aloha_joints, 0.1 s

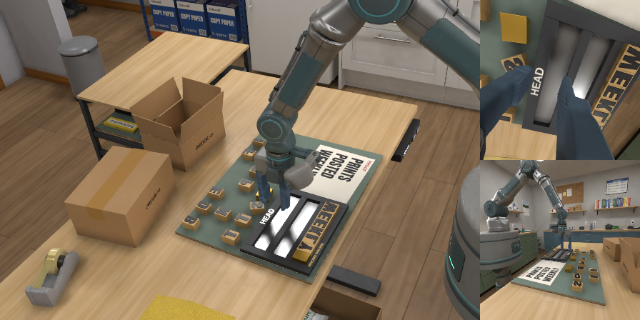R joints 10 46 106 1 28 -83, 557 -94 68, 0 1 -100, -95 30 0, 40. Torso joints 253. Base. Camera 362 856 982, 23 -75 -62, -97 -21 -10
[0.179, 0.809, 1.844, 0.012, 0.486, -1.454, 0.44, 0.253, 0.000, 0.000, 0.000]

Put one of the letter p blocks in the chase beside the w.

[0.253, 0.859, 1.717, -0.001, 0.557, -1.517, 0.44, 0.253, 0.000, 0.000, 0.000]
